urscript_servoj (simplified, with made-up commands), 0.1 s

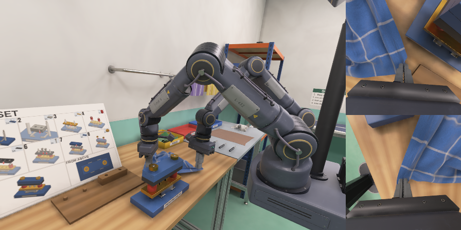R joints -46 63 -1 89 -18 42 -22, 375 147 29, 0 3 -100, 99 -13 -1, 1. L joints 25 45 13 87 -36 52 -144, 505 333 28, -5 -2 -100, -46 89 0, 2. Torso joints 512. Base. Camera 44 832 406, 58 -79 -20, -79 -60 9
right: servoj([-0.8028, 1.1075, -0.0181, 1.5589, -0.3085, 0.7306, -0.3876])
right: rq_move(252)
left: servoj([0.4289, 0.7874, 0.2252, 1.5125, -0.6338, 0.9136, -2.5212])
left: rq_move(250)
set_torso([0.512])
set_base([0.000, 0.000, 0.0000])

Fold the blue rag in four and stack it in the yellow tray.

right: servoj([-0.7973, 1.0492, -0.0199, 1.5924, -0.2902, 0.7281, -0.3613])
right: rq_move(255)
left: servoj([0.4157, 0.7709, 0.2380, 1.4723, -0.5894, 0.9985, -2.5016])
left: rq_move(255)
